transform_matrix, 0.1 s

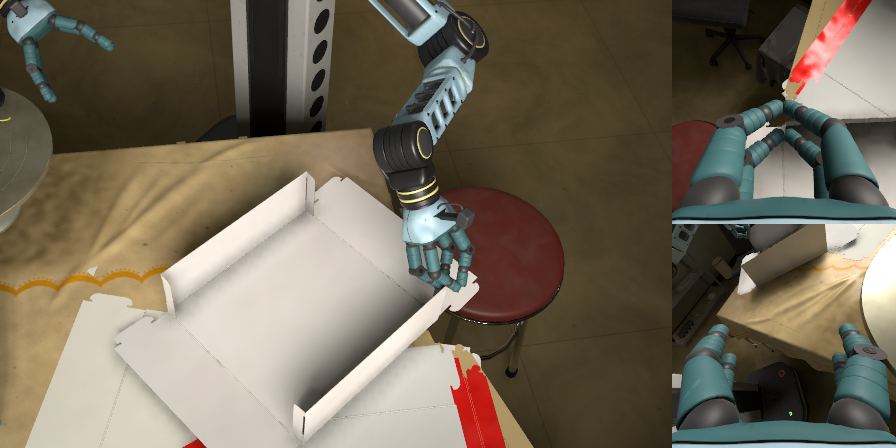R 407 -42 901, -1 85 -52, 89 -23 -39, 112, tips 19 -66 131, 19 66 131, -19 66 131, -19 -66 131. L 355 671 848, 18 60 -78, 98 -21 6, 0, tips 19 5 131, 19 -8 131, -19 -7 131, -19 7 131. Camera 1029 861 1849, -52 -31 -80, -57 82 6
right matrix: 0.455 0.890 -0.010 0.407 0.469 -0.230 0.853 -0.042 0.757 -0.393 -0.522 0.901; gripper: 0.112; thumb: 0.019 -0.066 0.131; index: 0.019 0.066 0.131; middle: -0.019 0.066 0.131; ring: -0.019 -0.066 0.131
left matrix: 0.128 0.976 0.177 0.355 0.775 -0.210 0.596 0.671 0.619 0.061 -0.783 0.848; gripper: 0.000; thumb: 0.019 0.005 0.131; index: 0.019 -0.008 0.131; middle: -0.019 -0.007 0.131; ring: -0.019 0.007 0.131

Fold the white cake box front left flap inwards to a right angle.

right matrix: 0.454 0.891 -0.010 0.408 0.468 -0.229 0.854 -0.042 0.758 -0.393 -0.521 0.900
left matrix: -0.009 1.000 0.028 0.357 0.800 -0.010 0.600 0.671 0.600 0.028 -0.799 0.849; thumb: 0.019 0.003 0.130; index: 0.019 -0.003 0.130; middle: -0.019 -0.001 0.129; ring: -0.019 0.001 0.129
